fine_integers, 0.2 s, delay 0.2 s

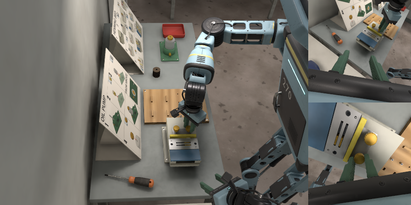R 450 -36 100, 0 1 -100, 63 -78 -1, 24. L 428 280 219, 37 -73 -58, -89 -46 0, 50. Base. Camera 667 791 1193, -5 -66 -75, -100 5 3
44983,-3615,9984,-29521,-10453,-76,2423,42840,28014,21870,20768,-12606,10734,5027,0,0,0

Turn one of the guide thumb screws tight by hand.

44984,-3621,9982,-29987,-9023,-81,11,42858,28029,21890,20769,-12606,10733,5027,0,-10,-1
